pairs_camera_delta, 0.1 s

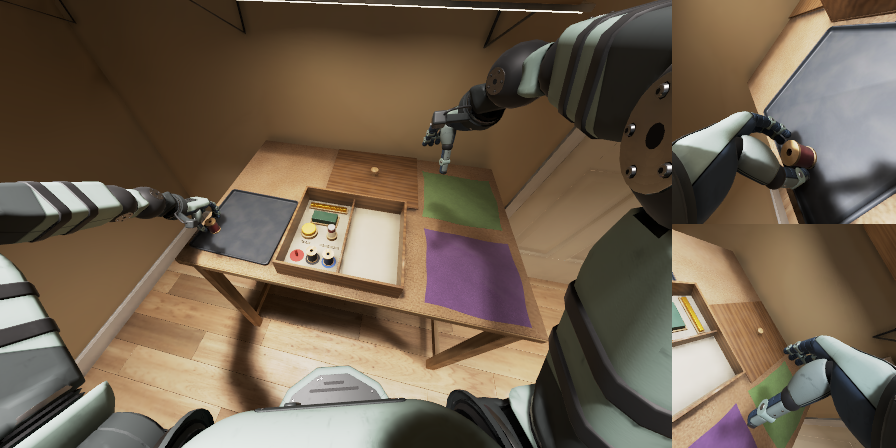R 210 -147 475, 0 63 78, -6 -78 63, 81, tips 13 -10 103, 18 89 104, 3 90 105, -11 90 102. L -386 -6 686, 0 63 78, -21 76 -62, 46, tips 12 -10 104, 20 -69 106, 5 -69 105, -8 -34 55. Base. Head -3 51. Camera 577, 0 -63 -78

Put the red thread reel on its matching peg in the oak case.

R: position x=+0 y=+0 z=+0 | L: position x=+0 y=+3 z=+3 rotation rx=+0.1 ry=+0.0 rz=+0.0 grip=-1 thumb thumb_x=+0 thumb_y=+0 thumb_z=+0 index index_x=+0 index_y=+0 index_z=+0 middle middle_x=+0 middle_y=+0 middle_z=+0 ring ring_x=+0 ring_y=+0 ring_z=+0 | base forward=+0 left=+0 turn_left=+0.0
